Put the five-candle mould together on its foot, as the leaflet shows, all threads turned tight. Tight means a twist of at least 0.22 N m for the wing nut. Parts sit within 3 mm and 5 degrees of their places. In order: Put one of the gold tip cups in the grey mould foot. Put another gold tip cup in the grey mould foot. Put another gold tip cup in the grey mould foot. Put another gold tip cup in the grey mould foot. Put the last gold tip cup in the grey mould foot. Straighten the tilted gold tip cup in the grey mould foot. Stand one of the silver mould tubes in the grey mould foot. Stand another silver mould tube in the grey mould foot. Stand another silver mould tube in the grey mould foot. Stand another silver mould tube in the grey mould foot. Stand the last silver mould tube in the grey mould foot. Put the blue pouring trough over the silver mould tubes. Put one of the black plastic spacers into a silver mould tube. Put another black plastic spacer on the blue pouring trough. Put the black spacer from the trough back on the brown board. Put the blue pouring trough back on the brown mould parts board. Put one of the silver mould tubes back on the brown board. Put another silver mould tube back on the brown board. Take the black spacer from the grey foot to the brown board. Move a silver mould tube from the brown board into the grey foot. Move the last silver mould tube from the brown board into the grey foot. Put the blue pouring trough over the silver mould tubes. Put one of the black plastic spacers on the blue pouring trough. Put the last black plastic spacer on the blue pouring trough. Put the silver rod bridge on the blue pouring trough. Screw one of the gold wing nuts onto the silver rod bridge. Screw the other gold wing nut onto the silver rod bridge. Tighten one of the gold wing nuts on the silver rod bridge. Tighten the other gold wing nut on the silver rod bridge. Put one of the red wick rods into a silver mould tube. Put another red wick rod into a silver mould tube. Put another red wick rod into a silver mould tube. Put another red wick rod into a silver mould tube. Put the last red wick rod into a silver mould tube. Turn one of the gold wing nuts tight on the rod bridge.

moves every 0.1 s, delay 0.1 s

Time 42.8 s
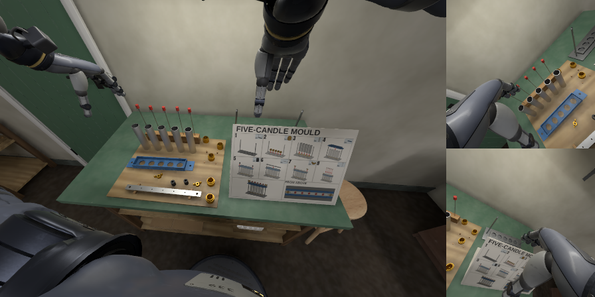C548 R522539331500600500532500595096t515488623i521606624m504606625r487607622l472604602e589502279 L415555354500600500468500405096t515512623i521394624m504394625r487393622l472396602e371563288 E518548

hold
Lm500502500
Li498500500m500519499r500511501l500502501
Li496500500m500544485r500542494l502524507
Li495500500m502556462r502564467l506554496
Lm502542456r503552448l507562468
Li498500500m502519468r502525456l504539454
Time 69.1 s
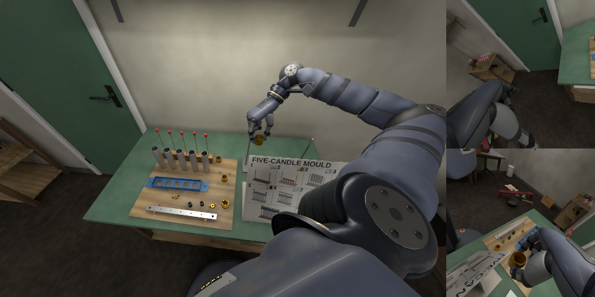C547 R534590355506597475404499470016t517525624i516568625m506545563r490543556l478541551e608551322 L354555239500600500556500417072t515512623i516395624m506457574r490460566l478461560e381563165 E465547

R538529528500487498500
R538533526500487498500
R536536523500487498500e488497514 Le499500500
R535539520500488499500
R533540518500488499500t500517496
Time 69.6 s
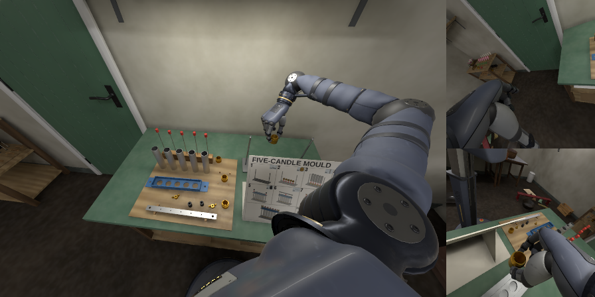C547 R555605369513597477414499449016t517525624i516568625m506545563r490543556l478541551e604550327 L354555239500600500556500417072t515512623i516395624m506457574r490460566l478461560e381563165 E465547

R532543515500487498500
R529544514501487499500
R527546513500487499500
R523548511500487499500
R520549508501487499500e470518520
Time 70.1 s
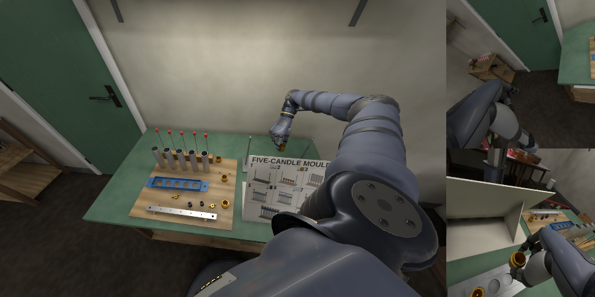C547 R571628378517596480427499431016t516525624i516568625m506545563r490543556l478541551e593554337 L354555239500600500556500417072t515512623i516395624m506457574r490460566l478461560e380563165 E465547

R515550506501488499500
R511549505501488499500
R506543502501490500500
R503534501501494500500
R501520500
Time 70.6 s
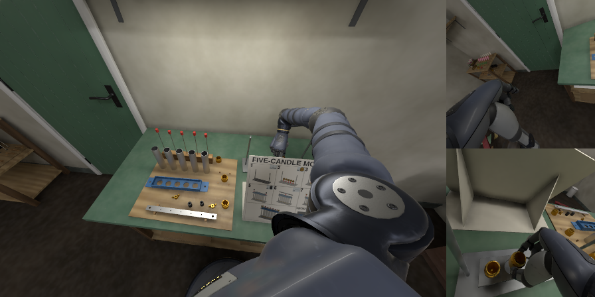C547 R579654381522596485443500418016t516525624i516568625m506545563r490543556l478541551e577568345 L354555239500600500556500417072t515512623i516395624m506457574r490460566l478461560e381563164 E465547

hold
hold
hold
R500500500
R500501499
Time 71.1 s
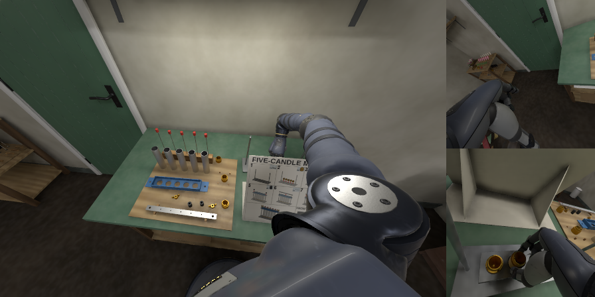C547 R579659381522597486445500416016t516525624i516568625m506545563r490543556l478541551e573573345 L354555239500600500556500417072t515512623i516395624m506457574r490460566l478461560e381563165 E465547

R499501499
R500501499
R500502500
R500503500
R500503500
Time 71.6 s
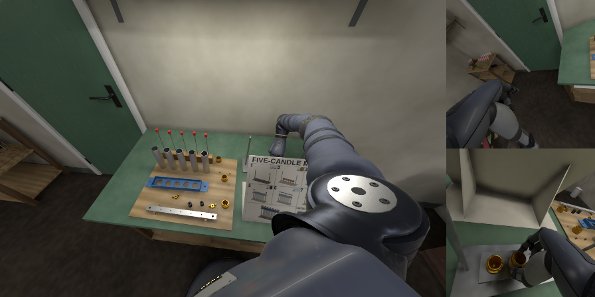C547 R579660381522597486445500417016t516525624i516568625m506545563r490543556l478541551e572574345 L354555239500600500556500417072t515512623i516395624m506457574r490460566l478461560e381563165 E465547

R499503500
R500502500
hold
hold
hold
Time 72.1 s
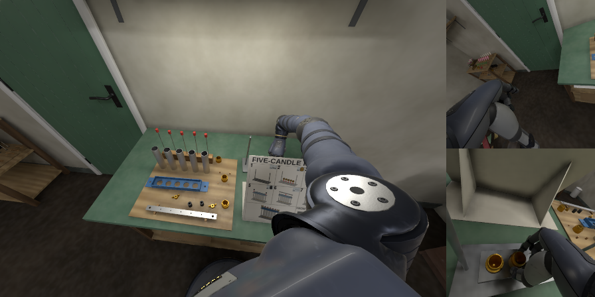C547 R579661381522597486445500417016t516526624i516568625m506545563r490543556l478541551e571576345 L354555239500600500556500417072t515512623i516395624m506457574r490460566l478461560e381563165 E465547

R500501500t502513497i501487497
Rt500504499i500496499
Rt500499500i500501500
Rt500498500i501502500
Rt500497500i501503500
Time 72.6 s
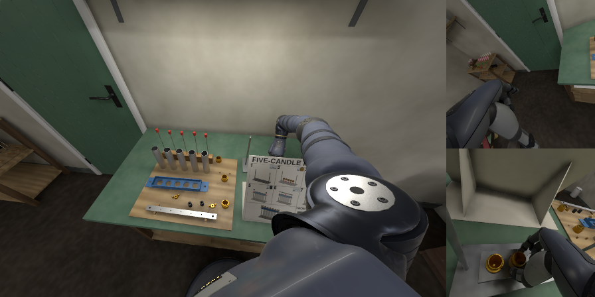C547 R579661381522597486445500417018t516524624i515569625m506545563r490543556l478541551e571576345 L354555239500600500556500417072t515512623i516395624m506457574r490460566l478461560e381563165 E465547

Rt500496500i500504500
Rt499494500i499506500m500499505r500499502l500500503
Rt499494500i499506500m500499506r500498506l500499503
Rt499495500i499506500m500500506r500499504l501498506
Rt499498500m500500506l500499503
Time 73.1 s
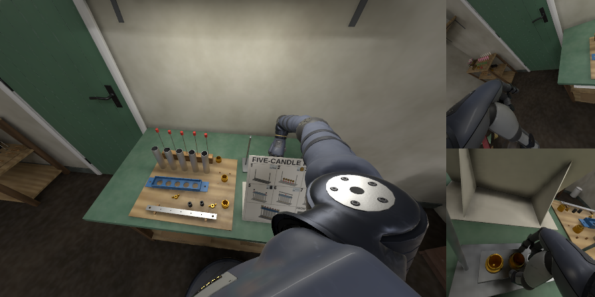C547 R579661381522597486445500417026t515518624i515575625m506544568r490541560l478541553e571576345 L354555239500600500556500417072t515512623i516395624m506457574r490460566l478461560e381563165 E465547

R500498500t500501500m500500505r500498503l500500502
R500488499m500499504r500498504l500500502
R500474499501502500500i500499500
R498460497502506501500t500501500i500497500
R495451494504509502500r500501501l501500501
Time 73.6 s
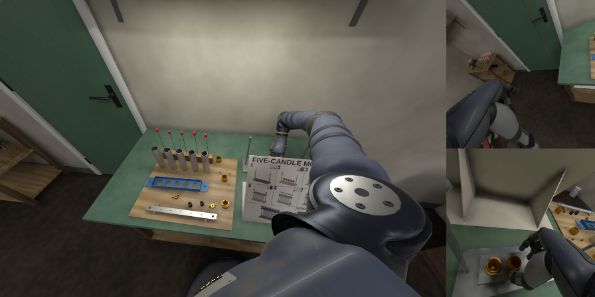C547 R579654380522597486443501418027t515518624i515577625m506543574r490539564l478540558e577570344 L354555239500600500556500417072t515512623i516395624m506457574r490460566l478461560e381563164 E465547

R491448490505510503500r500501501l501500501
R488448487504510503500r500501501
R484450484504510502500l500500501
R480453482504510502500
R476455479503510503500l500499501
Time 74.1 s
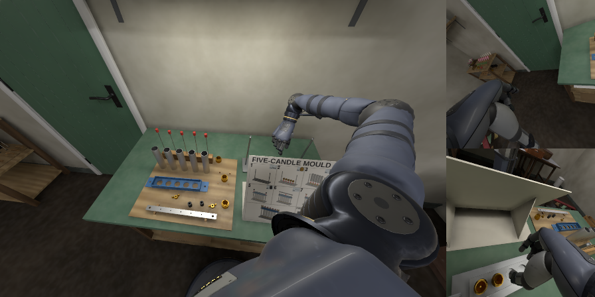C547 R572627374516598492429506429025t515519624i515575625m506543574r490540566l478540559e600553331 L354555239500600500556500417072t515512623i516395624m506457574r490460566l478461560e381563165 E465547

R474457477503510503500
R472459476504510502500
R470462475504510502500
R468465474503510503500
R466468473503511503500e509505483
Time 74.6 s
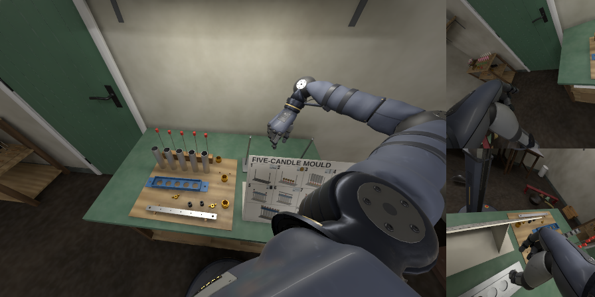C547 R557605362512599498418508444025t515519624i515575625m506543574r490540566l478539560e612552317 L354555239500600500556500417072t515512623i516395624m506457574r490460566l478461560e381563165 E465547

R463471472504511503500e507506487
R461475470504510502500
R459482470504510502500
R458490470503510503500
R458501471503509503500
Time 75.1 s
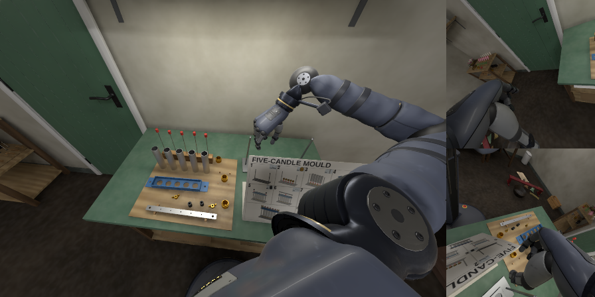C547 R536592347508600504408509462025t515519624i515575625m506543574r490540566l478539560e615554311 L354555239500600500556500417072t515512623i516395624m506457574r490460566l478461560e381563165 E465547

R459511472504509503500
R462523474504510503500
R465533476504510503500
R470541479504510503500
R474546482505510503500
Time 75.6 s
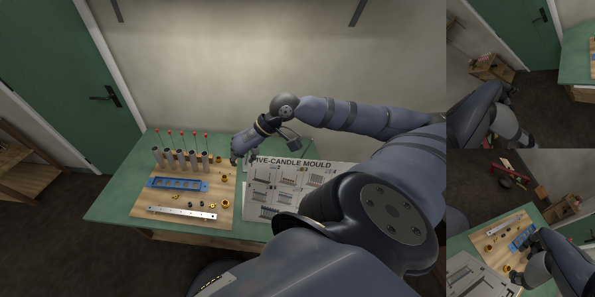C547 R516603334506599510402508479025t515519624i515575625m506543574r490540566l478539560e613552315 L354555239500600500556500417072t515512623i516395624m506457574r490460566l478461560e381563165 E465547

R479549485505510502500
R482551487504510502500
R486551489504509503500
R489551490504509503500
R492552492505509502500
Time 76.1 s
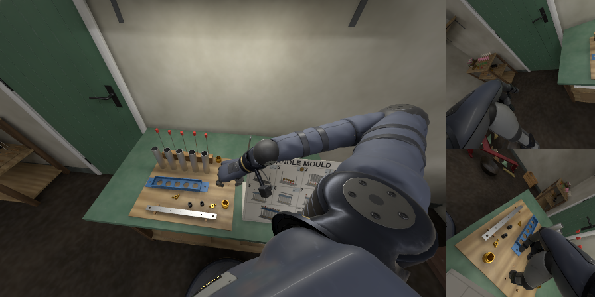C547 R506628327504598517400505498025t515519624i515575625m506543574r490540566l478539560e605554326 L354555239500600500556500417072t515512623i516395624m506457574r490460566l478461560e381563165 E465547

R493555493505510502500
R495556495505510502500
R497555497504509502500e475535511
R499547497503507502500e480529507
R500536498
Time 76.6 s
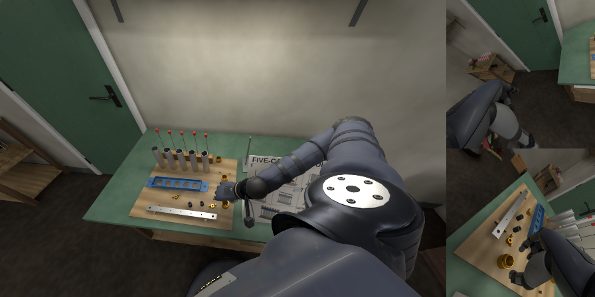C547 R503656324505597524401501515025t515519624i515575625m506543574r490540566l478539560e591569336 L354555239500600500556500417072t515512623i516395624m506457574r490460566l478461560e381563165 E465547

R501521499501501500500
R501508500
hold
hold
R500500501t500505500i500496500
hold
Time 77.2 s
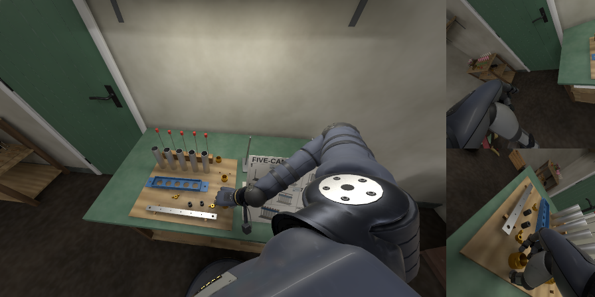C547 R503664324505597525401500517025t515519624i515575625m506543574r490540566l478539560e588575337 L354555239500600500556500417072t515512623i516395624m506457574r490460566l478461560e381563165 E465547

R500500501i500496500
Rt500504500i500496500
Rt500504500i500496500
Rt500499500i500498500
Rt500505499i501495499l501500499
Rt501512497i502488497m500500497r500500497l501500497
Rt501518495i502484495
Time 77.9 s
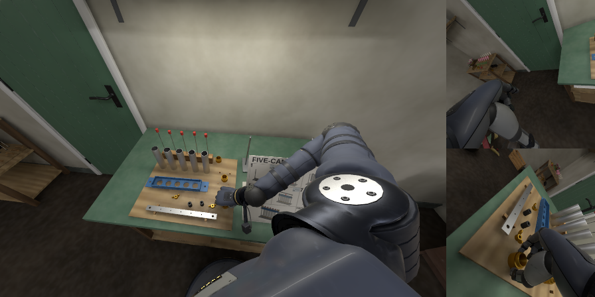C547 R503664324505597525401500517017t515524624i515570625m507543574r490540566l479539559e588575337 L354555239500600500556500417072t515512623i516395624m506457574r490460566l478461560e381563165 E465547

R500498500i502484496m500500497r500500497
R500487500i502484496m500500497r500500497l501501497
R500473501m500500497
R500460503m500500497r500500497
R500451506m500500497r500501497l500500498
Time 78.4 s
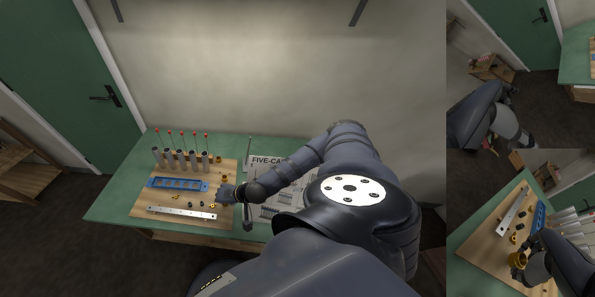C547 R503656325505597525401500517015t515526624i516569625m507543569r490540561l479540555e590572336 L354555239500600500556500417072t515512623i516395624m506457574r490460566l478461560e381563165 E465547

R500447509500497500500
R501447513500494500500t502516496m500500497r500501497l500500498
R502448518500492500500
R503450522500491500500
R506452526500491500500m500501498r500501499l500501499
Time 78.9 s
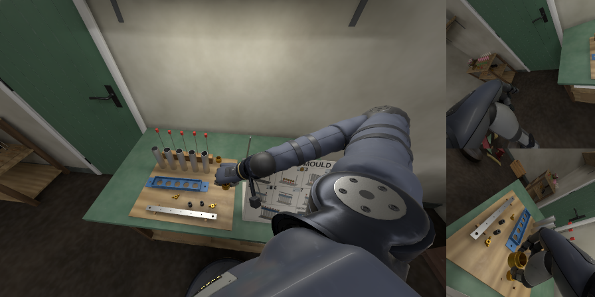C547 R503629332502597526400500508015t515526624i516569625m507543565r490541557l479540552e601557330 L354555239500600500556500417072t515512623i516395624m506457574r490460566l478461560e381563165 E465547

R510456530500491500500
R514461535500491500500
R519467538500491500500m500501499r499501499l500501499
R525475540500490500500
R530484541499490500500
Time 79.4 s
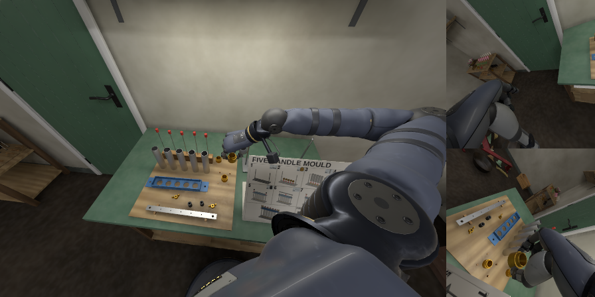C547 R511608350498597526400500492016t515526624i516569625m507545563r490542556l478541551e610552319 L354555239500600500556500417072t515512623i516395624m506457574r490460566l478461560e381563165 E465547

R535495540499490499500
R538503538500491499500
R540511535500491500500e503504495 Le500500501
R542517531500490500500
R542522527501490500500
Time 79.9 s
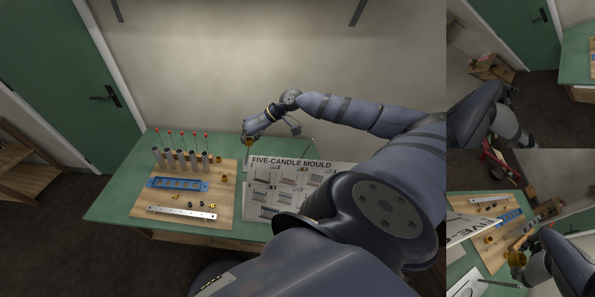C547 R530608370493597524403499474016t515526624i516569625m507545562r490543556l478542551e613552315 L354555239500600500556500417072t515512623i516395624m506457574r490460566l478461560e381563165 E465547

R542527522501491499500
R541530519501491499500
R540533516500490499500
R539536512500490499500
R537539508500491499500
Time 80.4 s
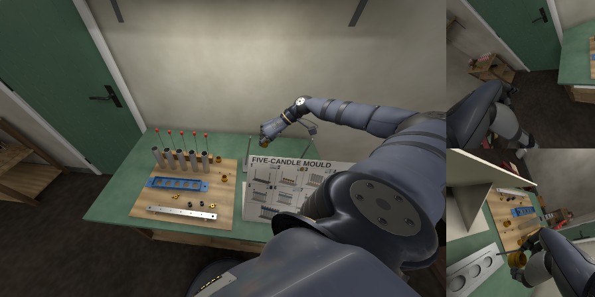C547 R552624380489597523409500458016t515526624i516569625m507545562r490543556l478542551e612552316 L354555239500600500556500417072t515512623i516395624m506457574r490460566l478461560e380563165 E465547

R533543504500491500500
R529546501501490500500
R522548499501490499500t503516496i501484496
R515548498500491499500
R508541498500494499500
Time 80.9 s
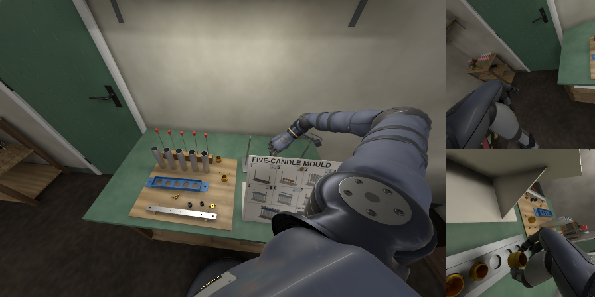C547 R567648381485597521418500443016t516525624i515569625m507545562r490543556l478542551e605555325 L354555239500600500556500417072t515512623i516395624m506457574r490460566l478461560e380563165 E465547

R503530498
R501515499
R500504499
hold
hold
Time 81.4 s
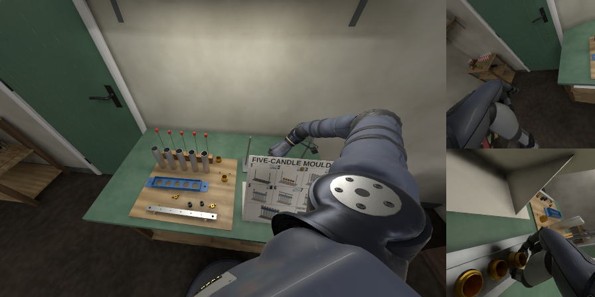C547 R569659381485597520420500440016t517525624i515569625m507545562r490543556l478542551e599560331 L354555239500600500556500417072t515512623i516395624m506457574r490460566l478461560e380563165 E465547

hold
Rt500516496
hold
R499499500
Re501504499
R499500501
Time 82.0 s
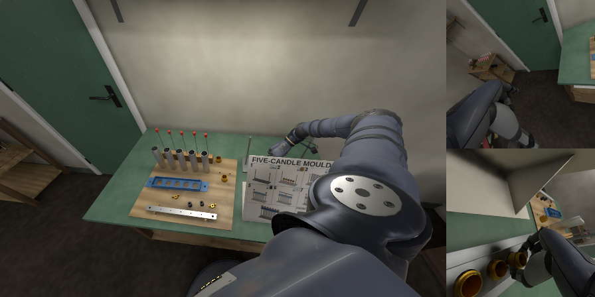C547 R568659381485597520420500440016t516525624i515569625m507545562r490543556l478542551e599560331 L354555239500600500556500417072t515512623i516395624m506457574r490460566l478461560e380563165 E465547

R500501500
R499502500e501505498
R500504499
R501505499
R500504500
